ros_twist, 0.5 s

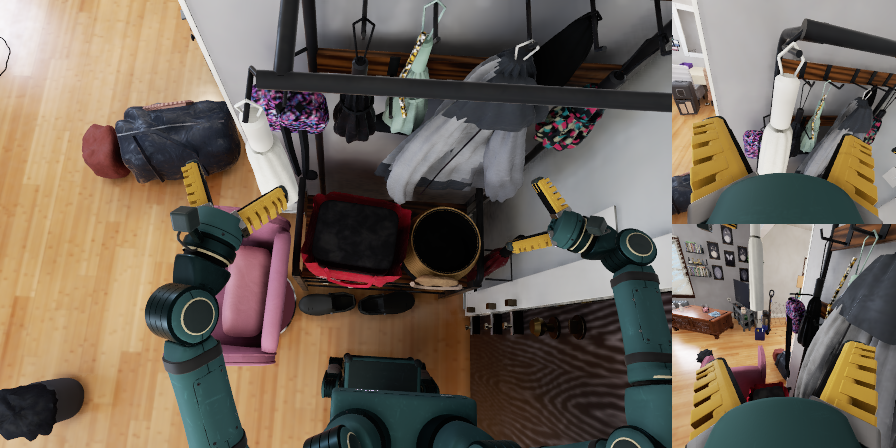R 565 -140 962, 34 94 -7, 91 -31 26, 87. L 527 336 1182, 96 -23 -12, -24 -97 0, 87. Camera 324 193 1778, 23 1 -97, 6 -100 0

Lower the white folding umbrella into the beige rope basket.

right_twist: {linear: {x: 0.000, y: 0.000, z: 0.000}, angular: {x: 0.00, y: 0.00, z: 0.00}}
right_gripper: {position: 0.087}
left_twist: {linear: {x: 0.130, y: -0.030, z: -0.021}, angular: {x: 0.07, y: 0.28, z: 0.00}}
left_gripper: {position: 0.047}
